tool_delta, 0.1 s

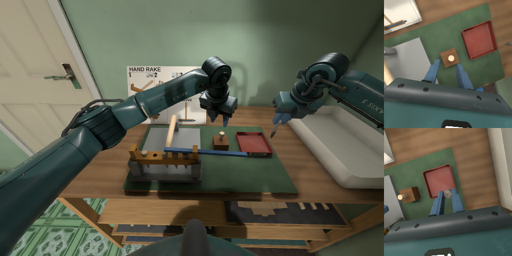R 312 298 411, 3 93 36, 100 0 -7, 18. L 101 314 430, 19 94 29, 83 0 -56, 40. Base. Head 1 39. Camera 1302, 0 63 78, 100 0 0

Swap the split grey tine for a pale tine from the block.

R503515507499500504482 L508512519500501501500 B500500500
